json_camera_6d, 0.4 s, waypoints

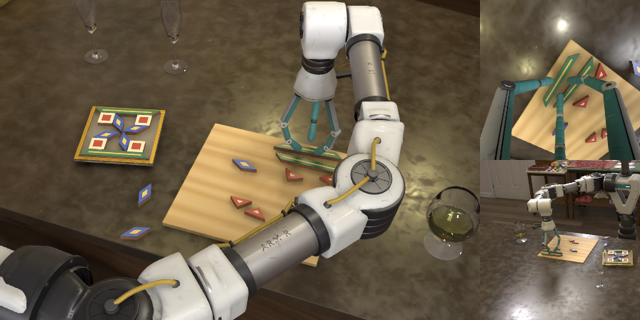R 142 -33 1362, 0 70 72, -25 69 -67, 31, tips 0 -22 200, 19 11 200, -19 11 200. Base. Camera 1820, 0 -70 -72
{"arm": {"position": [0.142, -0.033, 1.362], "rotation": [0.967, 0.182, -0.176, -0.254, 0.693, -0.675], "gripper": 0.031, "thumb": [0.000, -0.022, 0.200], "index": [0.019, 0.011, 0.200], "middle": [-0.019, 0.011, 0.200]}, "base": [0.000, 0.000, 0.000]}

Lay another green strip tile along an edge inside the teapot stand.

{"arm": {"position": [0.141, -0.019, 1.376], "rotation": [0.965, 0.189, -0.181, -0.262, 0.691, -0.674], "gripper": 0.037, "thumb": [0.000, -0.024, 0.200], "index": [0.021, 0.012, 0.200], "middle": [-0.021, 0.012, 0.200]}, "base": [0.000, 0.000, 0.000]}
